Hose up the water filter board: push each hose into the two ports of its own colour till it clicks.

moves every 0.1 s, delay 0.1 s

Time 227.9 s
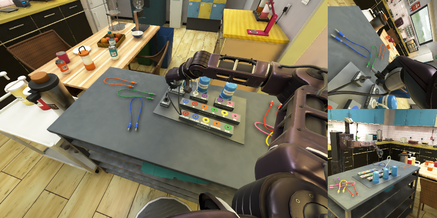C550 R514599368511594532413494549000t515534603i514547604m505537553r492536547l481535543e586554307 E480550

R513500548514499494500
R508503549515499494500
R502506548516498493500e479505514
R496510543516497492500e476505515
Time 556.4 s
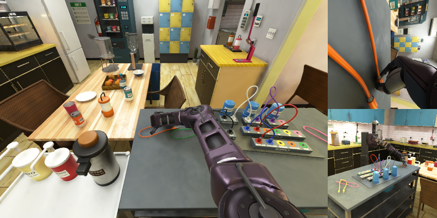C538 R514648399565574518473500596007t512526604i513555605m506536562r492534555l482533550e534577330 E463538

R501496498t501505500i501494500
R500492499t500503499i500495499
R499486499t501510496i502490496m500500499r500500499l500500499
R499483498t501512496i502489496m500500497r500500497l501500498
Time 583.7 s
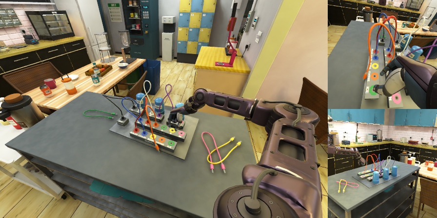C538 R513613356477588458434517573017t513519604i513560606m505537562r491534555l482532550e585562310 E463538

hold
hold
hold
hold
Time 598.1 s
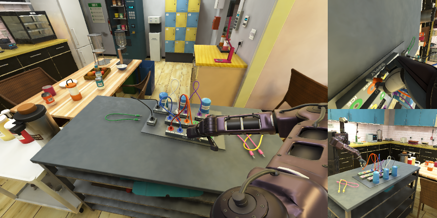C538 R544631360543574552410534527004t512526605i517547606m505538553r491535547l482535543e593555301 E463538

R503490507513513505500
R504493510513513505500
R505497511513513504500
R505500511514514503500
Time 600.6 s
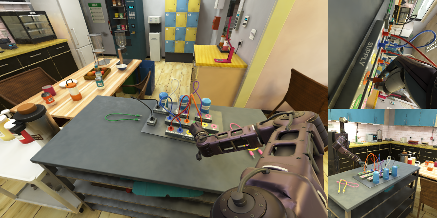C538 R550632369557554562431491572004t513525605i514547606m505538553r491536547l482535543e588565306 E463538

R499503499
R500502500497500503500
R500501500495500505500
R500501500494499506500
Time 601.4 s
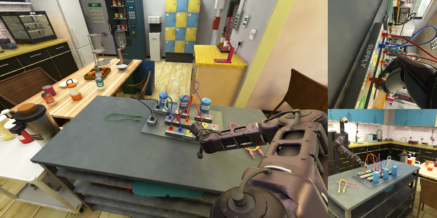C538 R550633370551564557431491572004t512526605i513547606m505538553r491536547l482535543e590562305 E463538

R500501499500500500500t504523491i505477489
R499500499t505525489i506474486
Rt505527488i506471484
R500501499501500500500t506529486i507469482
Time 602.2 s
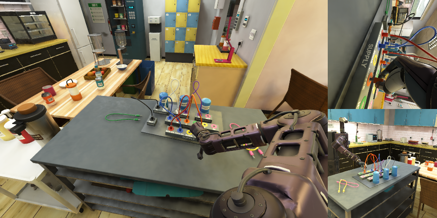C538 R550634369551562559431489572003t512527604i513547606m505538553r491536547l482535543e589563305 E463538

R501510498
R501509498500500500500
R501510498
R502511499
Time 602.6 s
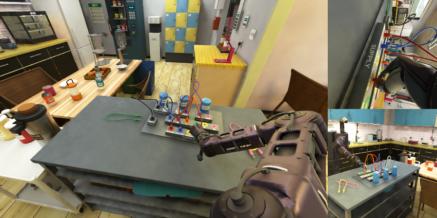C538 R550636370551562560431488571002t511528604i513547606m505538553r491536547l482535543e589564306 E463538

R502513499
R502512499t507529486
R502509499
hold
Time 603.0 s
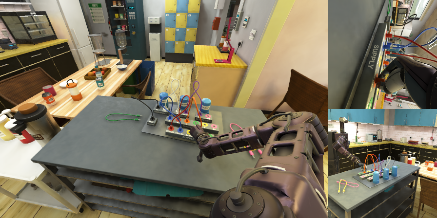C538 R550638370551562560431488571002t509528604i513548606m505538553r491536547l482535543e589565307 E463538

hold
hold
R501501500t507525488i506470483
R500496500t507524490i506472485
R500495500t507522491i506473486
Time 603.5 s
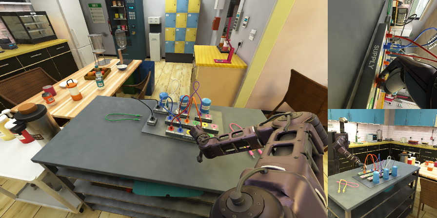C538 R550638369551562560431488571001t508529603i513548606m505538553r491536547l482535543e589565307 E463538

Ri505475487
Rt504521492i505475488
Ri505476489
Rt502516494i503482492
Rt501506498i501494498
Rt500499500i499501500
Rt500497500i498503500
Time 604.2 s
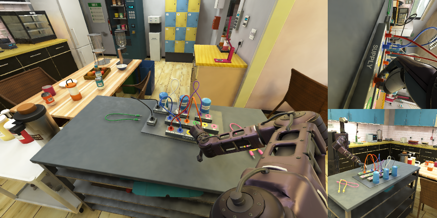C538 R550637368551562559431489571003t511528604i516548606m505538553r491536547l482535543e589564305 E463538

Rt500495500i499504499
Rt501491500i499509498m500499504r500499503l501498502
Rt501496500i498509498m500499503l500498505
R499500500i499505500m500499506r500498506l500499503
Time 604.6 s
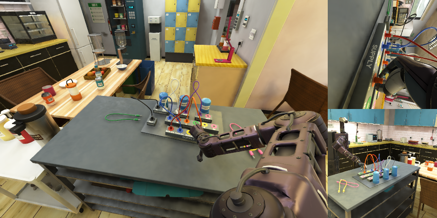C538 R550636369551562559431489572010t511523604i513553606m505538553r491536547l482535543e589564306 E463538

R498499499t501500500i500503500m500499505l500500502
R496496497m500500505r500500503l500500501
R494491494m500500504r500500503
R492483490m500500502r500500502l500500501
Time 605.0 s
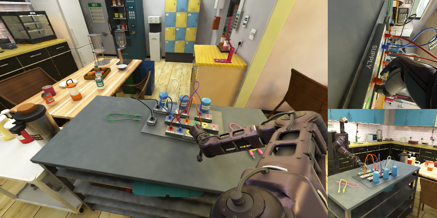C538 R549636368551562559431489572015t512520604i513559605m505536560r491534553l482533547e589564305 E463538

R490475488l501500501
R489467488m500500501r500500501l501500501
R490462489l500500501
R492458491l500500501e510486488
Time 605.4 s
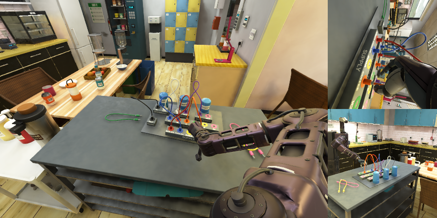C538 R545624363551562559431489571015t512520604i513560605m505536562r491534555l482533548e592558302 E463538

R494459493l500500501e511488486
R496465495
R496472497l501500501
R497485498
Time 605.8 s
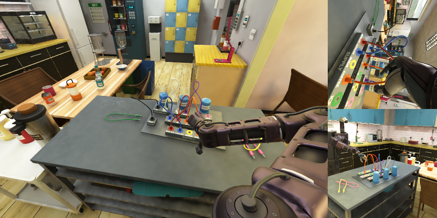C538 R543609361551562559431489572016t512520604i513560605m506536562r491534555l482533549e595555298 E463538

hold
R499499500
hold
hold
B504501503
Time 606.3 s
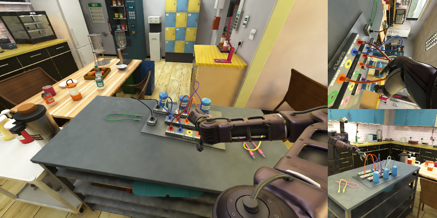C538 R543605361551562559431489572016t512520604i513560605m506536562r491534555l482533550e595554297 E463538

B512504508
B521508513
B529511518
B536514523
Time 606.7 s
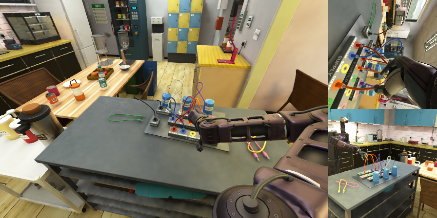C538 R542605361551562559431489571016t512520604i513560605m506536562r491534555l482533550e594554298 E463538

B544517527
B550519531
B554521535
B557523537
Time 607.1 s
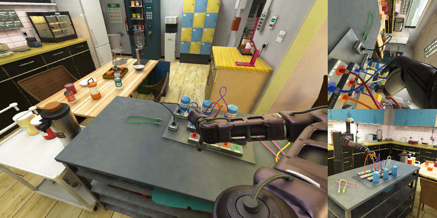C538 R542605361551562559431489571016t512520604i513560605m506536562r491534555l482533550e591554301 E463538

B561525539
B564526540
B563525540
B564526541
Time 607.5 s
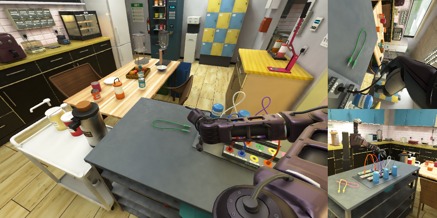C538 R543605360551562559431489572016t512520604i513560605m506536562r491534555l482533550e595554297 E463538

B563525541
B560524538
B556523536
B552521533
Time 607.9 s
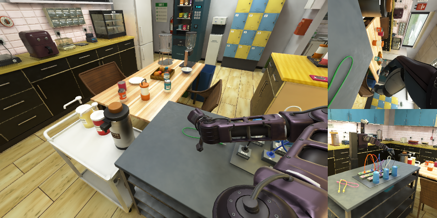C538 R543606360552562559431489572016t512520604i513560605m506536562r491534555l482533550e591554300 E463538

B546518530
B540515526
B533512521
R501499498 B526509516
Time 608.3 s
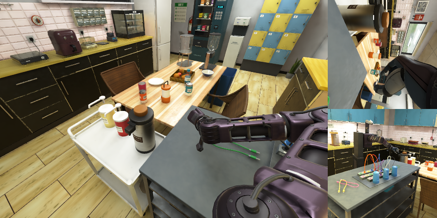C538 R543606360552562559431489572016t512520604i513560605m506536562r491534556l482533550e596554297 E463538

B518507511
B508503505
hold
hold
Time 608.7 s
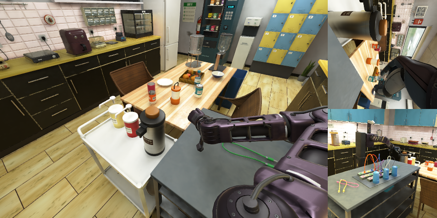C538 R544606360552562559431490572016t512520604i513560605m506536562r491534556l482533550e596553296 E463538

hold
hold
hold
E490501
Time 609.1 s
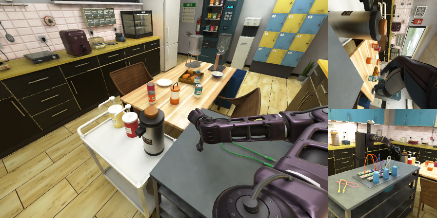C538 R543606361551562559431489572016t512520604i513560605m506536562r491534556l482533550e595554297 E463538

E466503
E433505
E401507
E379508
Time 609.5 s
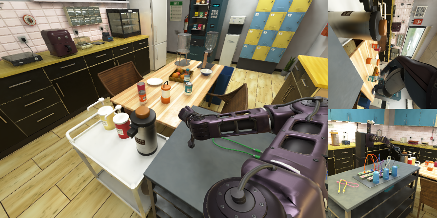C538 R527605365544562565423489563016t512520604i513560605m506536562r491534556l482533550e586553308 E456539

E371509
E380509
E404507
E440504
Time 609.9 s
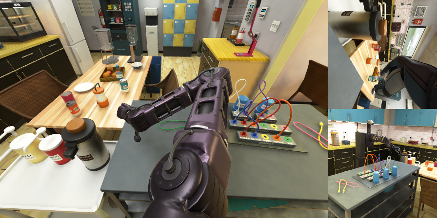C541 R455604360505562578402489515016t512520604i513560605m506536562r491534556l482533550e535553340 E426541

hold
hold
hold
hold
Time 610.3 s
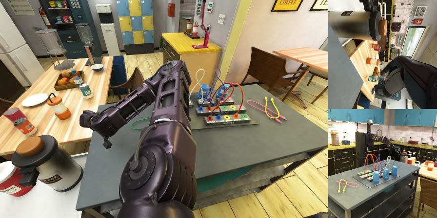C541 R429604347489562578401489495016t512520604i513560605m506536562r491534556l482533550e511552345 E414541

hold
hold
R507502504500504500500
R516506511499509499500
R526509518498514499500
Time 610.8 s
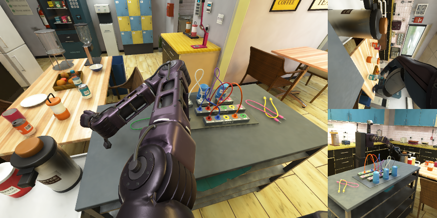C541 R432605350494563578401490501016t512520604i513560605m506536562r491534556l482533550e512551345 E414541

R533512523497517499500
R538513527498517499500
R539513528498516498500
R540512528498514499500
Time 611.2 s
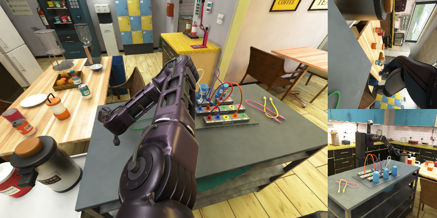C541 R446610359511565575403491522016t512520604i513560605m506536562r491534556l482533550e516548344 E414541

R539512527498513499500
R540512528498513499500
R540513528498512499500
R539513528498512500500e515494494
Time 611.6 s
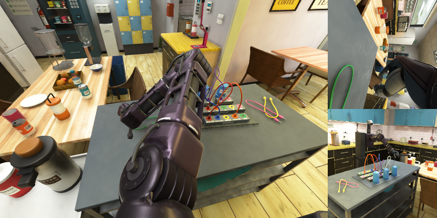C541 R466617372527568568410493542016t512520604i513560605m506536562r491534556l482533550e525542340 E414541

R539512528498512500500
R540512528498513500500
R539513528498514500500
R537513527498516500500
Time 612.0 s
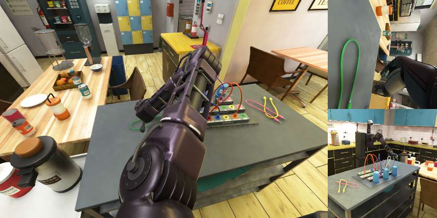C541 R481622383538570561418495557016t512520604i513560605m506536562r491534556l482533550e528541338 E414541

R534513525497517500500
R528512520497518500500
R521510516498518501500
R515508512498518501500
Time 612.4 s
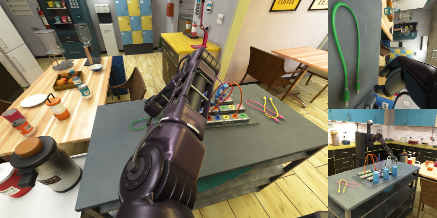C541 R496627393551572547435497576016t512520604i513560605m506536562r491534556l482533550e528542338 E414541

R510508510497518501500
R507509507497518501500
R506511505498518501500
R504514504498515501500
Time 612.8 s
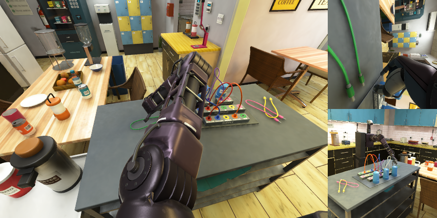C541 R501631396560575529457499590016t512520604i513560605m506536562r491534556l482533550e524545341 E414541

R504516504499511501500
R502515502500506500500
R501512500500503500500
R500506499
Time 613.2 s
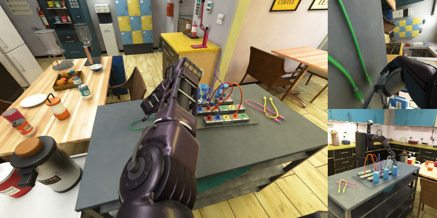C541 R502638397562576519470500595016t512520604i513560605m506536562r491534556l482533550e518550343 E414541

hold
hold
R499503498500500499500t501501500i500497500
R499508498501501498500t501504500m500500499
R499512498501501498500t500501500m500501500
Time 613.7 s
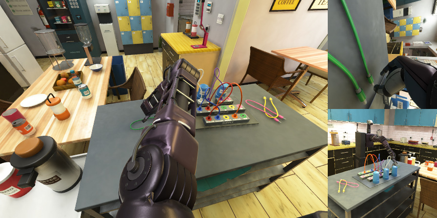C541 R502640397563575519471500596015t513520604i513559605m506536562r491534556l482533550e515552344 E414541

R499513499501502498500t500506499i500495499m500500499r500500499
R500512499t500499500i500501500m500500501r501500500
R500509499t501507499i501494499m500500499r500500499
R500505499t500497501i500502501m500500501r500500501
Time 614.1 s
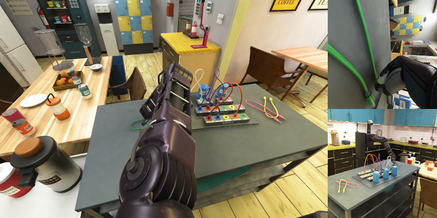C541 R503645397565574518473500596009t513524604i513555604m506536562r492534555l482533550e512555345 E414541

R499501499
hold
hold
Ri499502500
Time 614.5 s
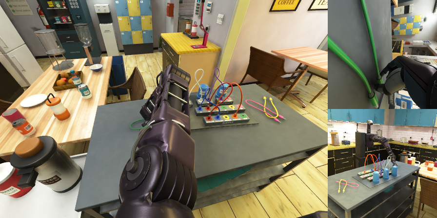C541 R503646397565574518473500596013t512522604i513557605m506536563r492534556l482533550e511556345 E414541

hold
Rt500505500i500496500
hold
Rt500505500i500495500
Rt500505500i500495500
Rt500505500i500495500
